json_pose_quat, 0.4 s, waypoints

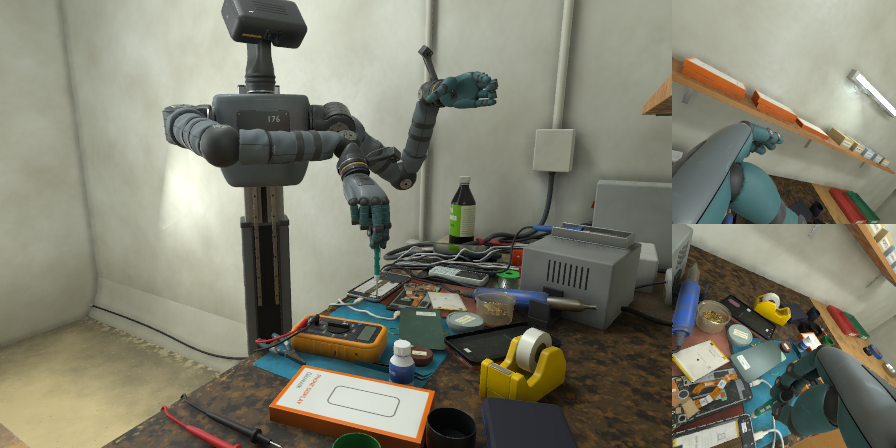R 388 196 125, 13 3 -99, 99 9 13, 1, tips 14 38 124, 25 55 126, 5 53 125, -10 43 56, -22 42 51. L 322 388 411, 79 -56 -24, -61 -76 -23, 96, tips 15 12 123, 21 -106 124, 4 -106 125, -13 -107 122, -28 -104 102. Camera 1174 -46 342, -96 20 -22, 20 98 -1
{"right": {"position": [0.388, 0.196, 0.125], "rotation": [0.037, 0.673, 0.737, 0.053], "gripper": 0.001, "thumb": [0.014, 0.038, 0.124], "index": [0.025, 0.055, 0.126], "middle": [0.005, 0.053, 0.125], "ring": [-0.010, 0.043, 0.056], "little": [-0.022, 0.042, 0.051]}, "left": {"position": [0.322, 0.388, 0.411], "rotation": [0.117, 0.717, -0.328, 0.603], "gripper": 0.096, "thumb": [0.015, 0.012, 0.123], "index": [0.021, -0.106, 0.124], "middle": [0.004, -0.106, 0.125], "ring": [-0.013, -0.107, 0.122], "little": [-0.028, -0.104, 0.102]}}

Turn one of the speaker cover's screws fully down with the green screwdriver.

{"right": {"position": [0.390, 0.193, 0.131], "rotation": [0.023, 0.437, 0.897, 0.059], "gripper": 0.000, "thumb": [0.015, 0.045, 0.122], "index": [0.023, 0.050, 0.124], "middle": [0.006, 0.051, 0.124], "little": [-0.021, 0.042, 0.052]}, "left": {"position": [0.322, 0.387, 0.411], "rotation": [0.117, 0.717, -0.328, 0.604]}}
